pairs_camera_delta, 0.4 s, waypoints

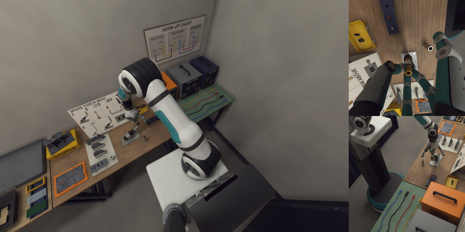R -311 25 929, 0 56 83, -51 72 -48, 8, tips 0 -13 146, 89 -29 145, 9 11 146, -4 8 145, -89 -29 145. Base. Camera 1006, 0 -56 -83

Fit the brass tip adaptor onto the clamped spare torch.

position x=+2 y=-2 z=+4 rotation rx=-0.2 ry=+27.0 rz=+40.8 grip=-8 thumb thumb_x=+2 thumb_y=+14 thumb_z=-9 index index_x=+1 index_y=+0 index_z=+0 middle middle_x=-11 middle_y=-15 middle_z=-11 ring ring_x=+4 ring_y=-8 ring_z=-5 little little_x=-1 little_y=+0 little_z=-1 | base forward=+1 left=+0 turn_left=+0.0
